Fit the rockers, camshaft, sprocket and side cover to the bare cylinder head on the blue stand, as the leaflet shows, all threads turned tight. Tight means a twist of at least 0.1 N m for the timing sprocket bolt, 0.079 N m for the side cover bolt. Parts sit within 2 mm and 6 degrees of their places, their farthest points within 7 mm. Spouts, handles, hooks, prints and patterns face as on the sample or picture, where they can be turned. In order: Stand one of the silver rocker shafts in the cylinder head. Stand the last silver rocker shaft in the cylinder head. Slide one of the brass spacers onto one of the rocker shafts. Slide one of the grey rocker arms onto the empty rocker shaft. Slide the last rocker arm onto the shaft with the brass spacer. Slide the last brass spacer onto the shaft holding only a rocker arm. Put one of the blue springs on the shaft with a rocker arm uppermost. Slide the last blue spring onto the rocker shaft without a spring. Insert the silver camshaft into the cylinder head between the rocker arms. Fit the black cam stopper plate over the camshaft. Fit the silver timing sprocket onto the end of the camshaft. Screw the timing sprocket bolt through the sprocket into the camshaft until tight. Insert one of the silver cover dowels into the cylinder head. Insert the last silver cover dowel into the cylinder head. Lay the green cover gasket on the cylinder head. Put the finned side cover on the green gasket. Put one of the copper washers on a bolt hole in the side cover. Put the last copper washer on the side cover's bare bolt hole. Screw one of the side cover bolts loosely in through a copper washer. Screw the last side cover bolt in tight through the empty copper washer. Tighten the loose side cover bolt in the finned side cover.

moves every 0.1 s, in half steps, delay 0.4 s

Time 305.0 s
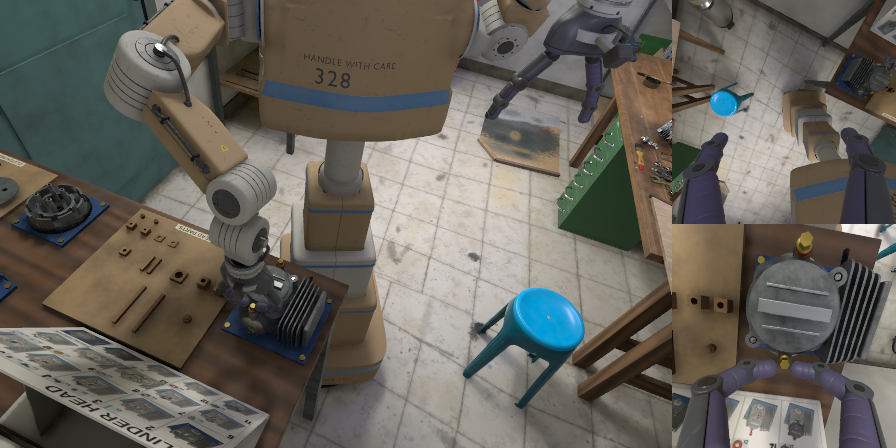C549 R475677348502600505599499483013t500485630i500514631e441578379 L582581381500600500400500491126t500575646i500426647e601515438

R501496503498392495500
R499496502496392494500e506500500
R501498503496392494500e498510499
R501498504498390495500
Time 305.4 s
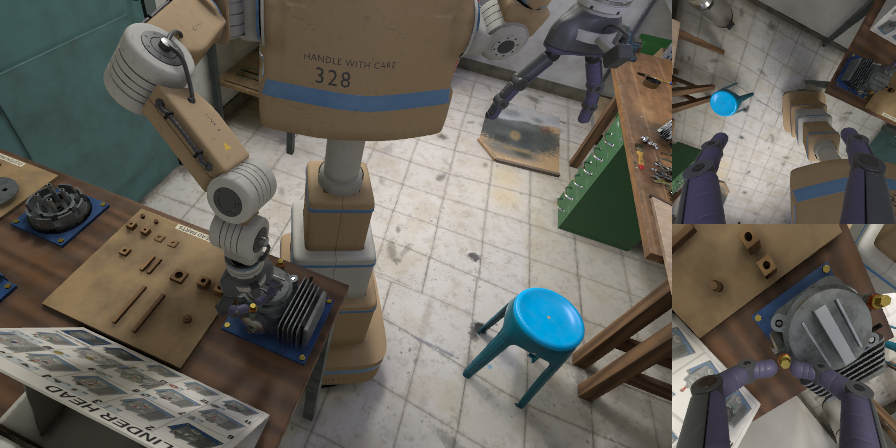C549 R475677348502600505580495560013t500485630i500514631e441577379 L582581381500600500400500491126t500575646i500426647e601515438

R499496504498390495500e505498498
R501496503498390495500e504504499 Le498498495
R501498503498390495500
R501500504498390495500e503506499
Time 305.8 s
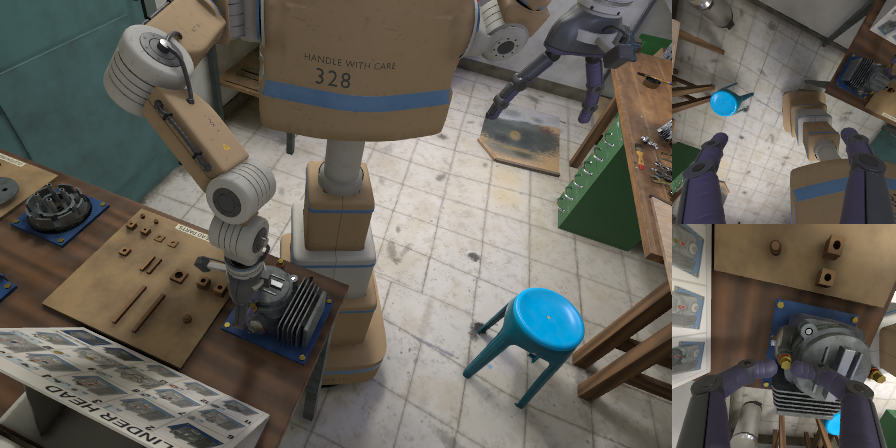C549 R475677348502600505512495599013t500485630i500514631e441578379 L582581381500600500400500491126t500575646i500426647e600515438

R501494503496390492500
R499498504498392493500e504502499
R499496502498392495500e503502497
R501498504498398495500
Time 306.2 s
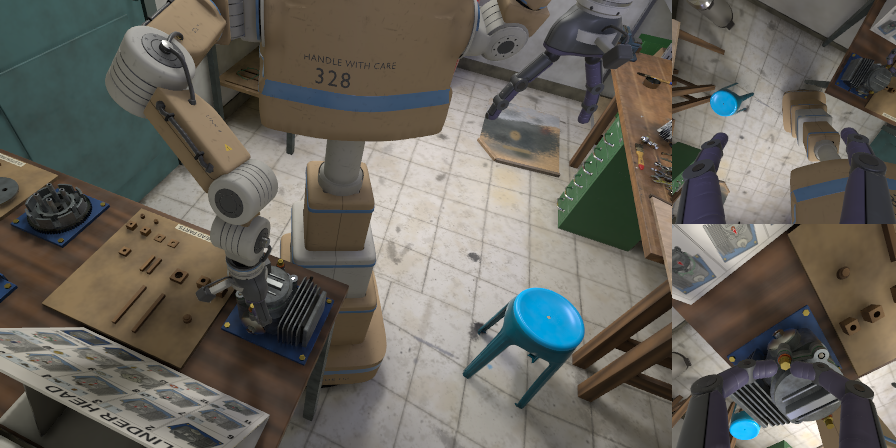C549 R475677348502600505437497578013t500485630i500514631e442577379 L582581381500600500400500491126t500575646i500426647e600515439

R501498504498432495500e504504501
hold
R499496504500496500500
R499496502
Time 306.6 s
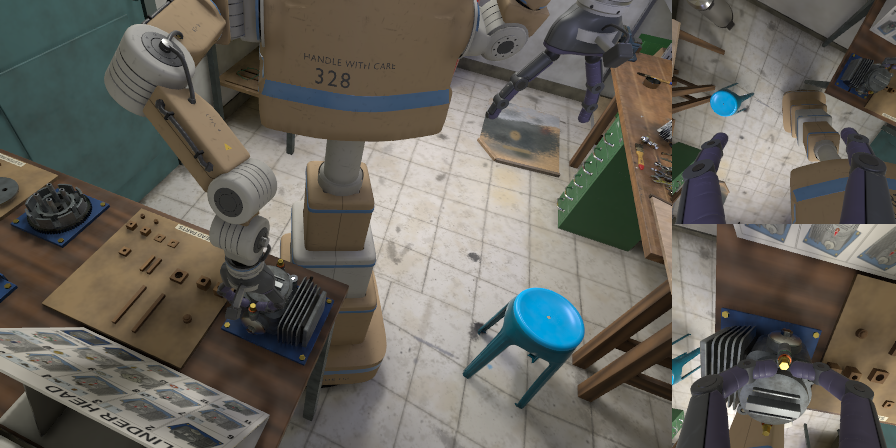C549 R475677348502600505400501510013t500485630i500514631e442577379 L582580381500600500400500491126t500575646i500426647e601514439

hold
Rt500505500i500495500
hold
Rt500505500i500495500
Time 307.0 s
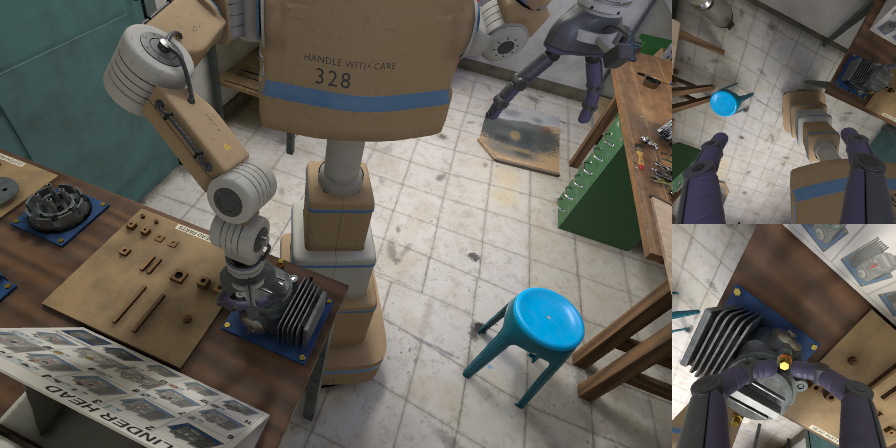C549 R475677349502600505402503480013t500485630i500514630e441577379 L582581381500600500400500491126t500575646i500426647e600515439

Rt500504500i500495500
R501498503500508500500t500501498i500497498
R501500503501546503500t500505496i500490494
R501500503501586504500t500509493i500484489
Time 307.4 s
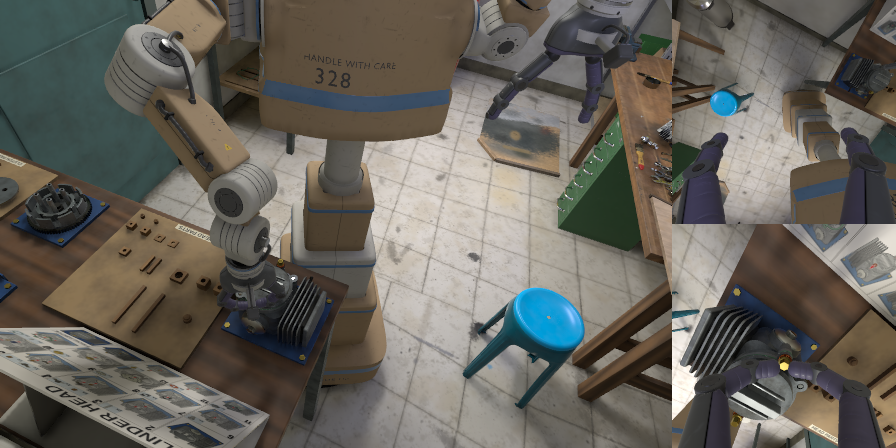C549 R475677348502600505402503480006t500489630i500511631e442577379 L582581381500600500400500491126t500575646i500426647e600515439

R501498503502604505500t500510493i500482488
R499498502502612505500
R501498503502612507500
R501498503502614507500
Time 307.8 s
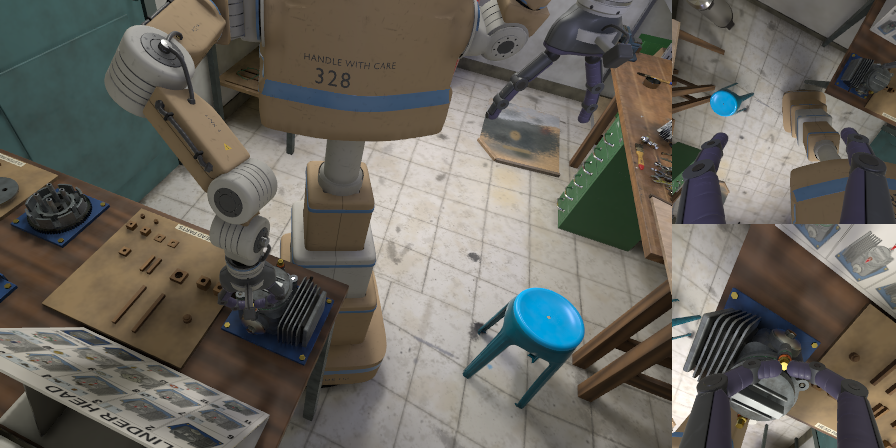C549 R475677348502600505400502493004t500490630i500511631e441578379 L582581381500600500400500491126t500575646i500426647e600515439

R501498503502610505500
R501498503502610505500e503512499
R501498503504612506500e507506498
R501498503504610506500e510498497
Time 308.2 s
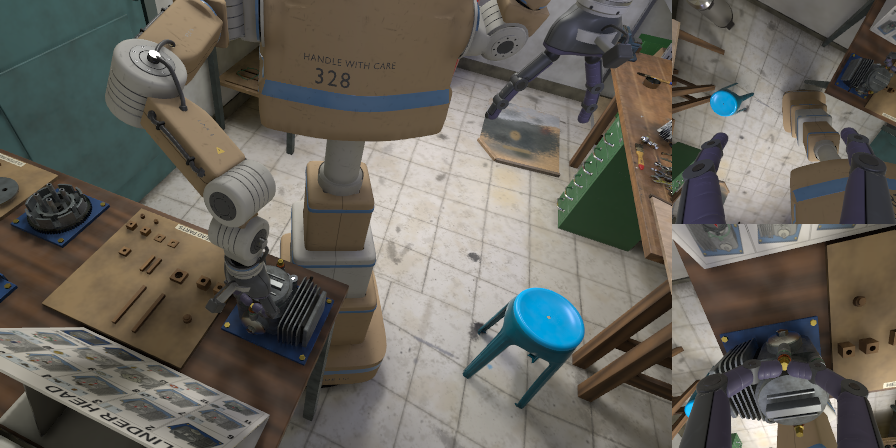C549 R475677348502600505425499566004t500490630i500511631e439582379 L582581381500600500400500491126t500575646i500426647e600515439

R502498501502608507500
R500498500502610507500e508504496
R500498500502612505500e505498498
R500498500502610505500
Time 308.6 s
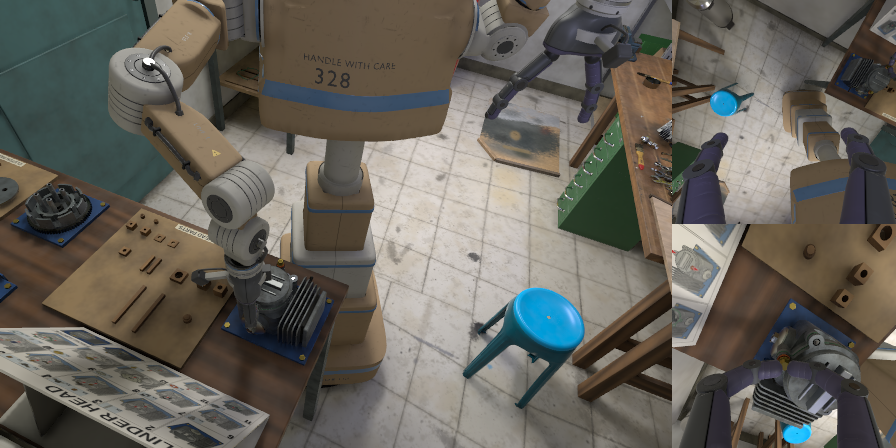C549 R475677348503600505496495600004t500490630i500511631e438585379 L582581381500600500400500491126t500575646i500426647e600515439

R500498500502612507500e507500498
R500498500502614507500e507498498
R500498500502612507500e506500500
R500498500502610505500e504500499
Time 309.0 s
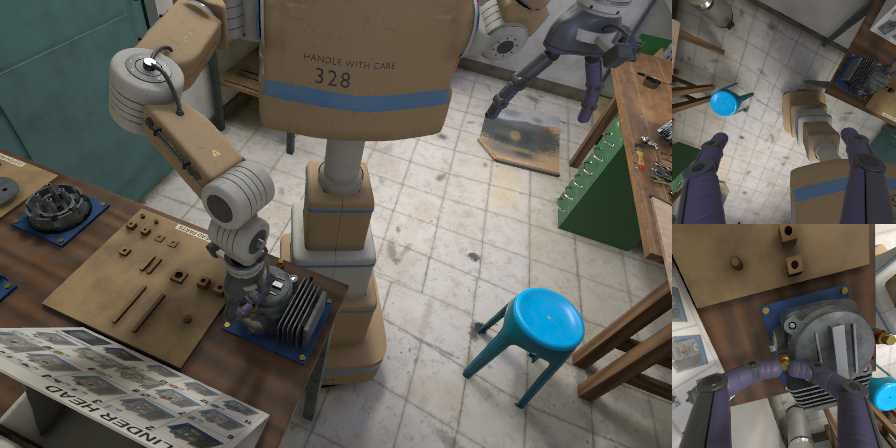C549 R475677349502600505569495572004t500490630i500511631e438585379 L582581381500600500400500491126t500575646i500426647e600515438

R500498500502610505500
R498498499502612505500e502502501
R497498501502610505500e503496499
R497498501502610507500e507496498
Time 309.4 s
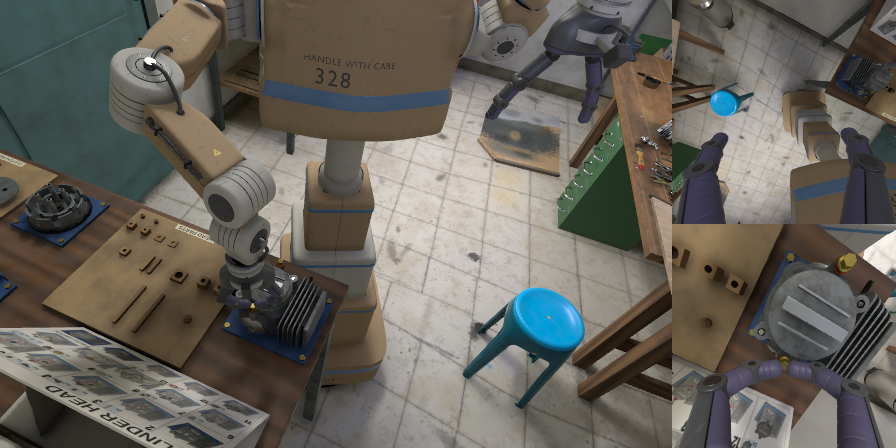C549 R475677349502600505600498499004t500490630i500511631e438585379 L582581381500600500400500491126t500575646i500426647e600515438

R497498501502610505500e506500496
R497498501502612505500 Le497502497
R497498501502614505500
R499498504502602505500e503516497
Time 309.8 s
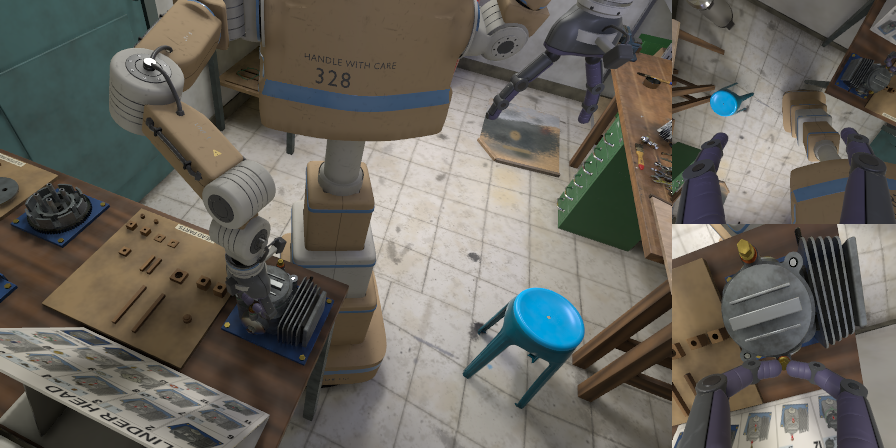C549 R475677349502600505568502427004t500489630i500510631e438585379 L582581381500600500400500491126t500575646i500426647e600515438

R499498504502566505500
R499498504501526503500
hold
hold
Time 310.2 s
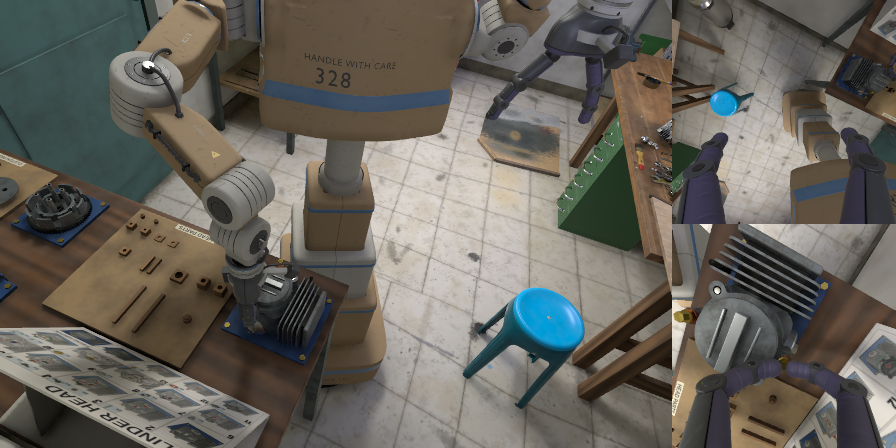C549 R475677349503600505495505400004t500489630i500510631e438587379 L582581381500600500400500491126t500575646i500426647e600515439

R499498504500498500500t500508494i500486491
Rt500503498i500495497
Rt500499500i500501500
R499498504498492499500t500497500i500503500
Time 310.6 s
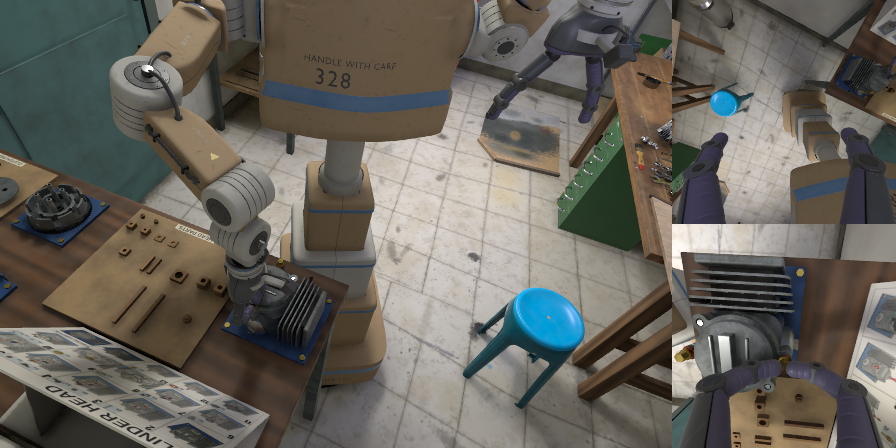C549 R475677348502600505465506407004t500489630i500510631e438588379 L582581381500600500400500491126t500575646i500426647e600515439

R499498504499454497500t500496500i500504500
R499498504498416495500
R501496503498396495500
R501496503498392495500e513478498
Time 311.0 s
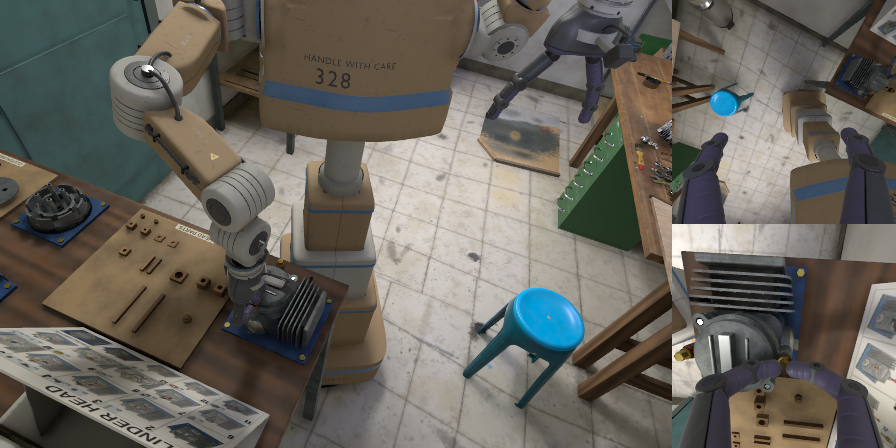C549 R475677349502600505466506406005t500489630i500510631e438588379 L582581381500600500400500491126t500575646i500426647e600515439

R501496503498392493500
R499498502498392493500
R499498502496388494500
R499496502496390494500e515476501
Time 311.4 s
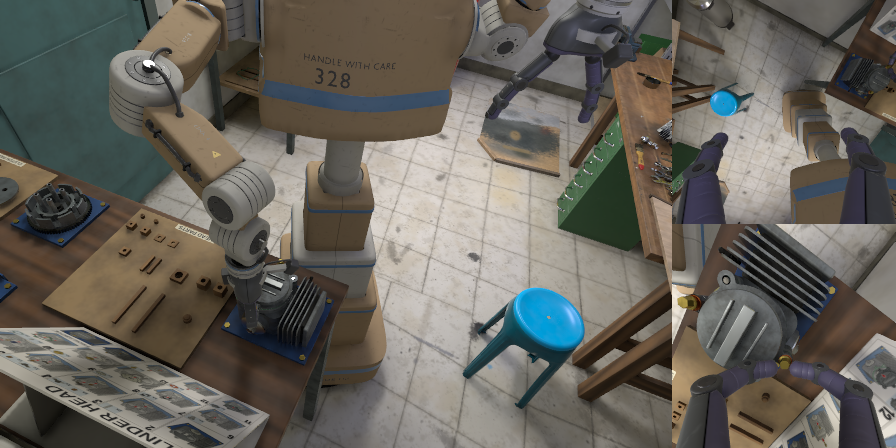C549 R475677349502600505527504404012t500485630i500514631e438586379 L582581381500600500400500491126t500575646i500426647e600515439

R499496502498390495500
R499496502498390493500
R499496502498390493500e504498499
R501498504498390495500
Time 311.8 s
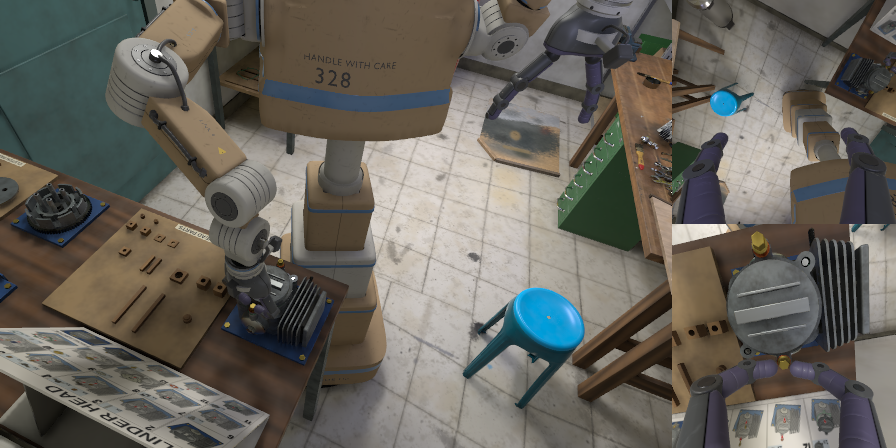C549 R475677348502600505588500452012t500485630i500514631e439581379 L582581381500600500400500491126t500575646i500426647e601515439

R501498503498388495500e505506498
R501496503496390494500
R499498502498392493500e503506499
R499496502498388495500
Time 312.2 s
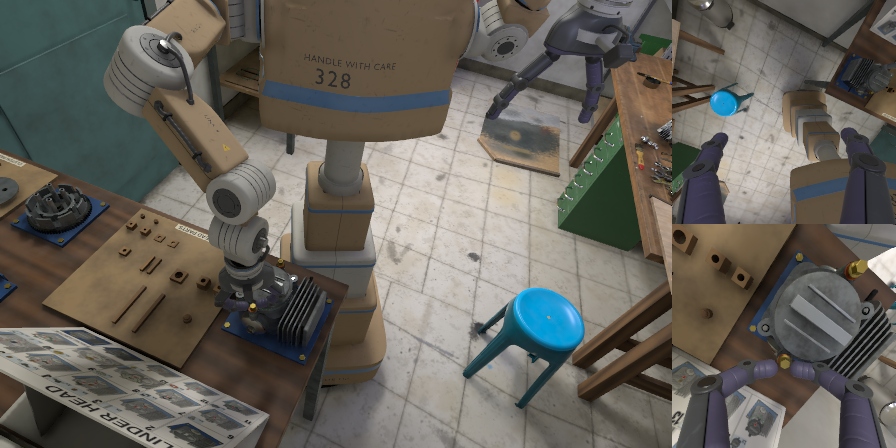C549 R475677348502600505596496529012t500485630i500514631e441578379 L582581381500600500400500491126t500575646i500426647e600515439

R501498503498390495500e505504498
R501496503496388494500
R501498504498390493500e503506499
R501496503498390493500
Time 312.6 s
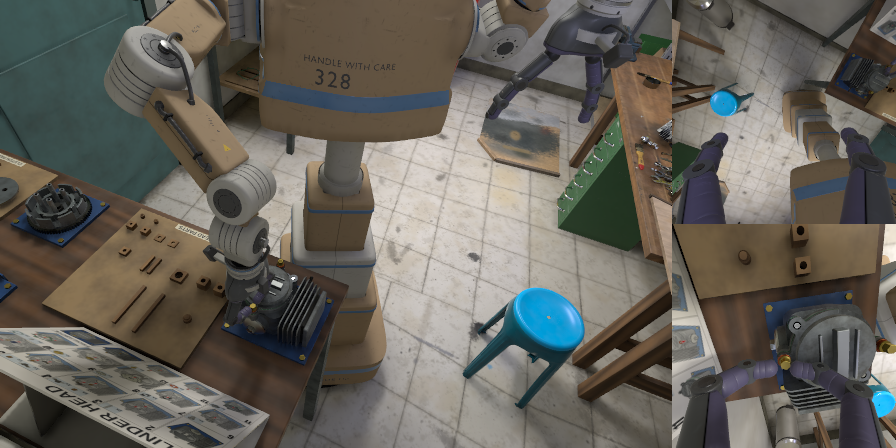C549 R475677348502600505545494589012t500485630i500514631e441578379 L582581381500600500400500491126t500575646i500426647e600515439

R499498504496390494500e502508501
R501498503496390494500e501506498
R501498504498390495500
R501496504498390495500e507498498
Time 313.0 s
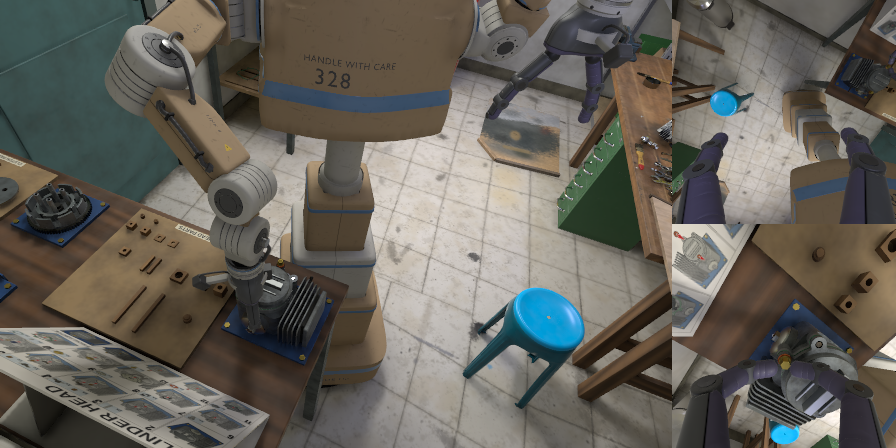C549 R475677348502600506467495594012t500485630i500514631e442577379 L582581381500600500400500491126t500575646i500426647e600515439

R501496504498390493500e498508499 Le496502494
R499498502498398493500
R499500504497434497500
R499496502498476499500
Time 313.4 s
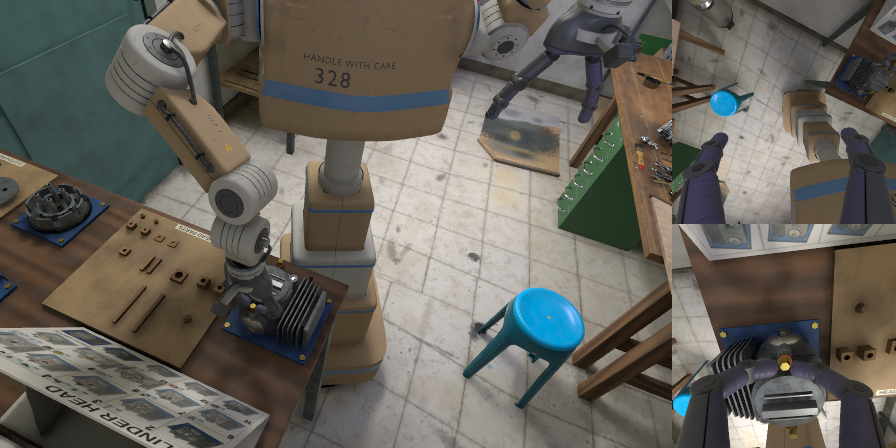C549 R475677348502600505409500541012t500485630i500514631e442577379 L582581381500600500400500491126t500575646i500426647e601515439

hold
hold
Rt500506500i500495500
R499496504
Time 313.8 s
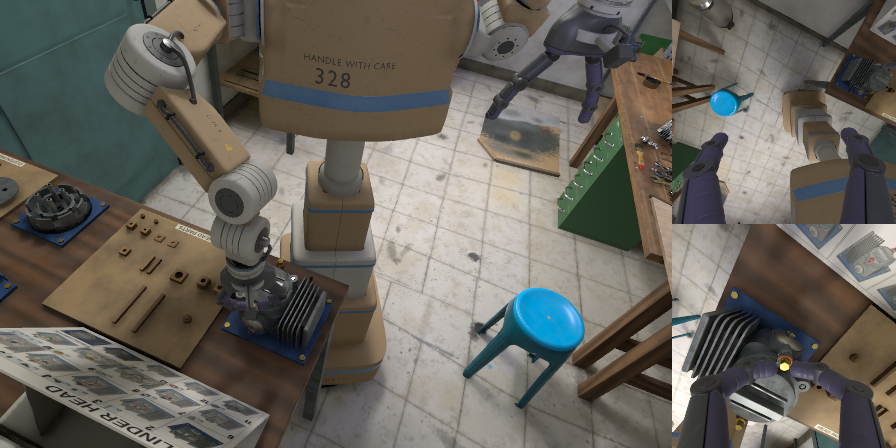C549 R475677349502600505401503484012t500485630i500514631e442577379 L582581381500600500400500491126t500575646i500426647e600515439

Rt500506500i500495500
R501496503500508500500t500500499i500499499
R501498503501544503500t500502497i500495496
R499498502502582505500i500494496
R499498502502604505500t500504498i500493496
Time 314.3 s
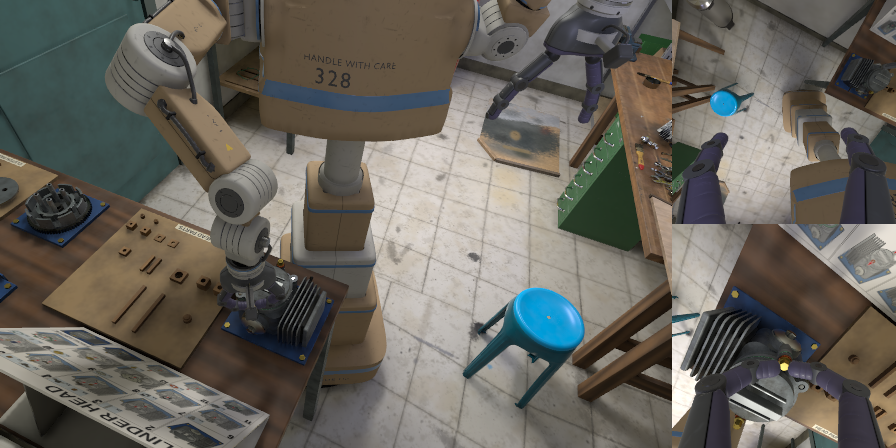C549 R475677348502600505401503483005t500489630i500511631e442577379 L582581381500600500400500491126t500575646i500426647e600515439

R501496503502608505500i500492496
R501496503502606505500t500505498i500491496
R501498503502608507500t500505497i500490494
R501498503502606507500t500505497i500489494
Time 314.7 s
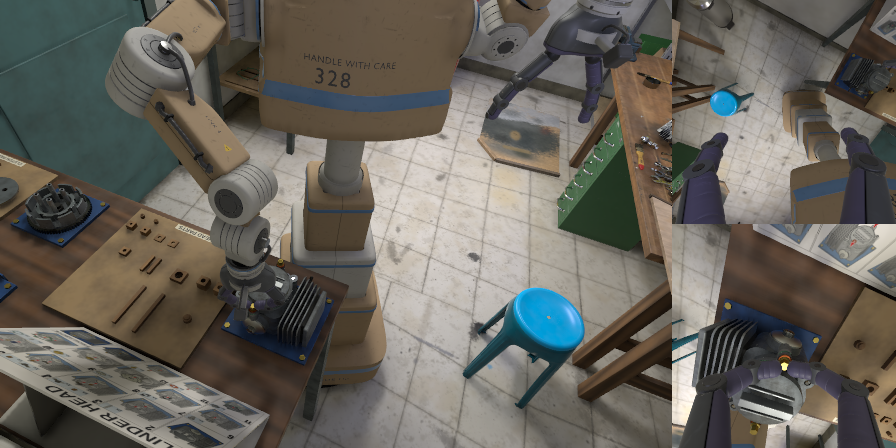C549 R475677348502600505401501514005t500489630i500511631e441578379 L582581381500600500400500491126t500575646i500426647e600515439

R501498503502608507500i500488493
R501498503502606505500t500506496i500487492e502510501
R501498503502610505500i500486492e504498499
R501498503502608505500
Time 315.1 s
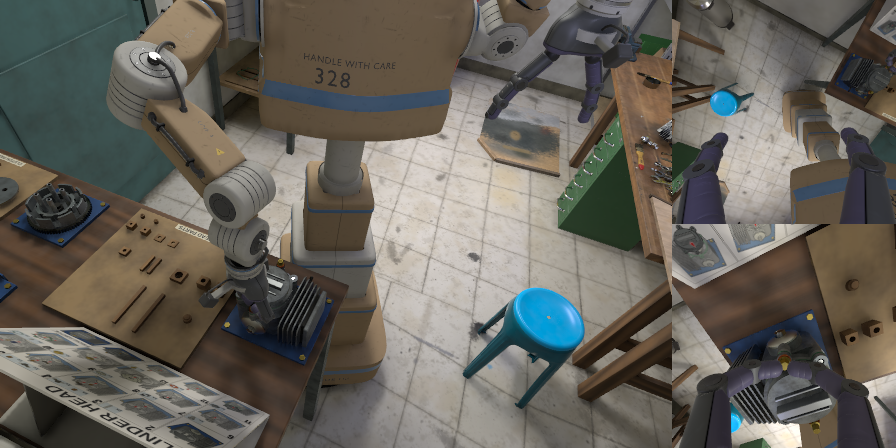C549 R475677348502600505440497580004t500490630i500511631e439583379 L582581381500600500400500491126t500575646i500426647e600515439

R502498501502606507500t500507495i500485490e509502499
R502498501502608507500e508500501
R502498501502608505500t500508495i500483489e507496498
R500498500502608505500e504500501
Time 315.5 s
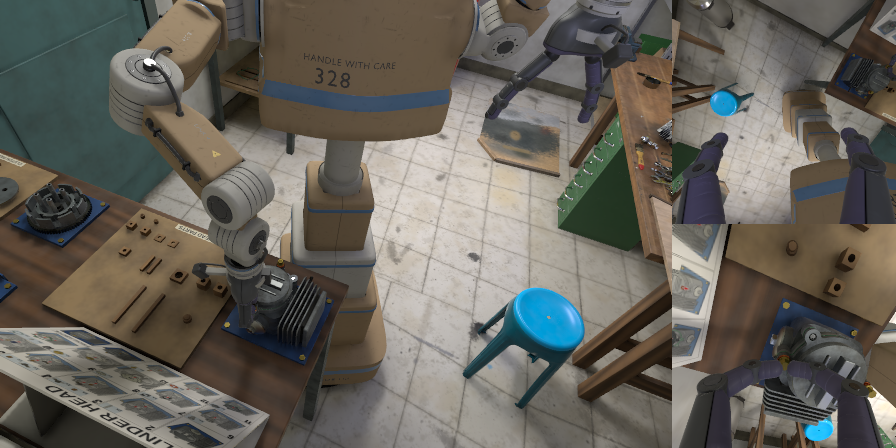C549 R475677348502600505515495599004t500490630i500511631e438585379 L582581381500600500400500491126t500575646i500426647e600515439

R500498500502606505500t500509494i500482488e505500498
R500498500502610507500e506500502
R500498500502602505500t500510493i500481487
R500498500501566503500
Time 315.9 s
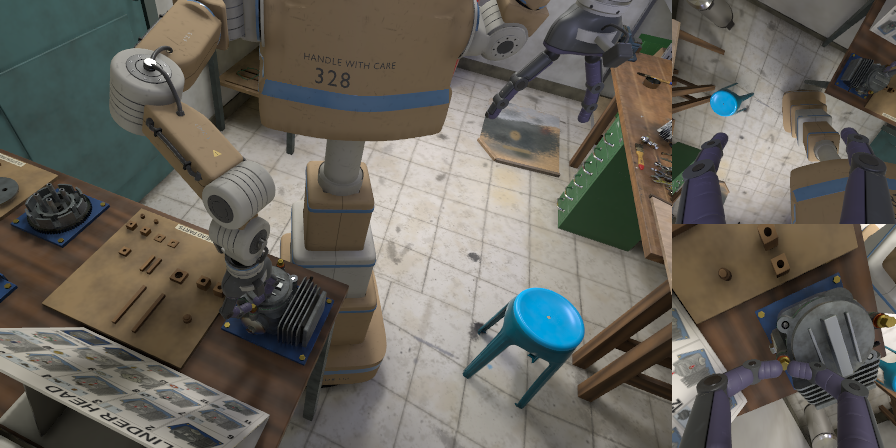C549 R475677349502600505581495559004t500490630i500511631e438585379 L582580381500600500400500491126t500575646i500426647e600515438

hold
R498498499499504502500
hold
hold
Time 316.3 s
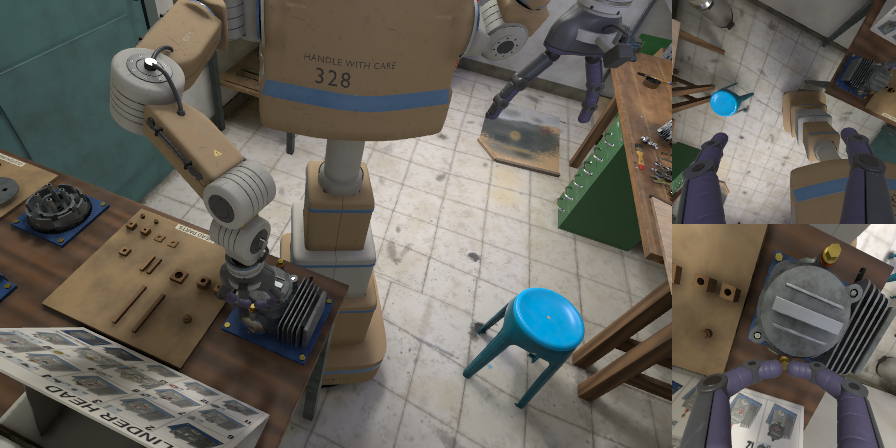C549 R475677349502600505599498487004t500490630i500511631e438586379 L582581381500600500400500491126t500575646i500426647e600515438

R498498499499536502500t500513491i500478484e505492498
R498498499501572503500t500514490i500477482
R499498502502586505500t500515490i500476482e506498500
R499498502502586505500i500475481 Le499498496
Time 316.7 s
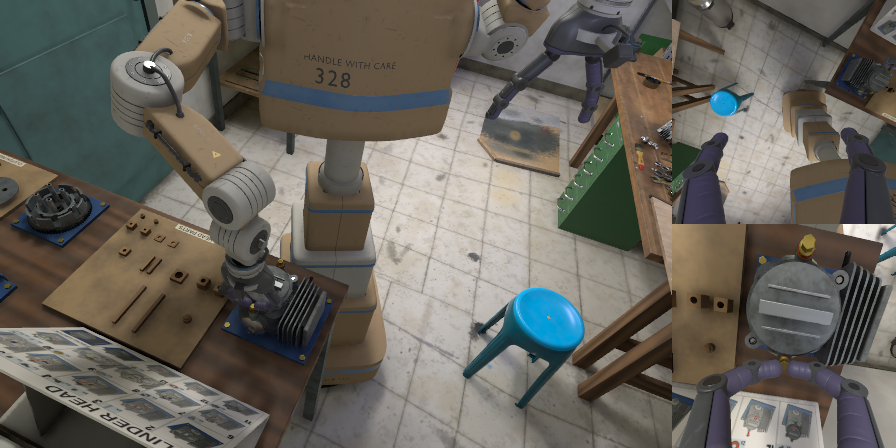C549 R475677349502600505597499476004t500490630i500511631e438586379 L582581381500600500400500491126t500575646i500426647e600515438

R499498502501572504500t500516489i500475480e504500501
R497498501501556503500t500516488i500474479e504494501
R497498501501550503500t500517488
R497498501501548503500
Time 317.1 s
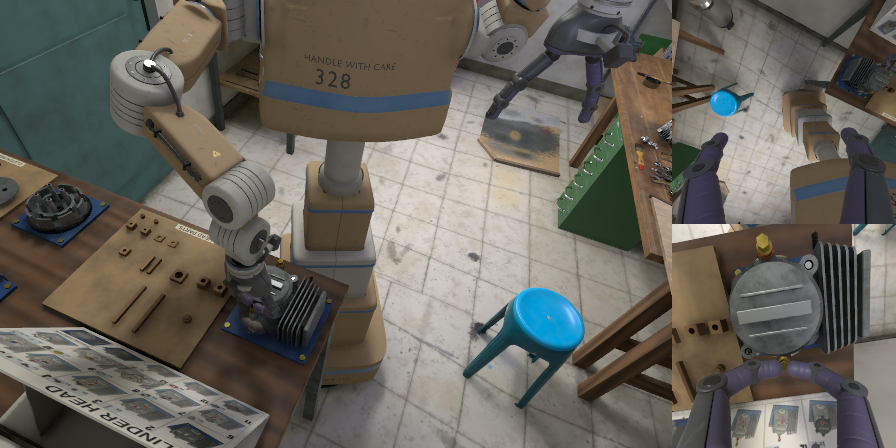C549 R475677349502600505579501439004t500490630i500511631e438586379 L582581381500600500400500492126t500575646i500426647e600515439

R499498504499548502500t500518487i500473478
R499498504499548502500t500518486i500472477e501500498
R499498504501548503500
R499498504501544503500e508498496
